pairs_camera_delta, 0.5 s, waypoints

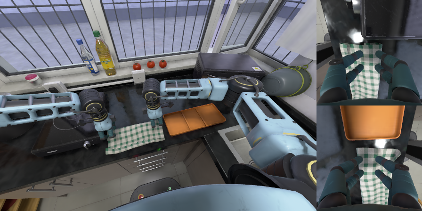R -14 83 563, 5 63 77, 24 74 -62, 26, tips 19 -21 131, 19 21 131, -19 21 131, -19 -21 131. L -239 131 526, -6 66 75, -24 -74 63, 26, tips 19 21 131, 19 -21 131, -19 -21 131, -19 21 131. Base. Head -14 50. Camera 550, 0 -64 -77

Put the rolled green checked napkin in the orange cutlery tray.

R: position x=+13 y=-22 z=+24 rotation rx=+1.0 ry=+1.2 rz=-1.0 grip=+1 thumb thumb_x=+0 thumb_y=-1 thumb_z=+1 index index_x=+0 index_y=+1 index_z=+0 middle middle_x=+0 middle_y=+1 middle_z=+0 ring ring_x=+0 ring_y=-1 ring_z=+0 | L: position x=-26 y=-16 z=+20 rotation rx=-0.2 ry=-1.4 rz=+1.0 grip=+1 thumb thumb_x=+0 thumb_y=+0 thumb_z=+0 index index_x=+0 index_y=-1 index_z=+0 middle middle_x=+0 middle_y=-1 middle_z=+0 ring ring_x=+0 ring_y=+1 ring_z=+0 | base forward=+0 left=+0 turn_left=+0.0 | head pan=-0.1 tilt=+0.0
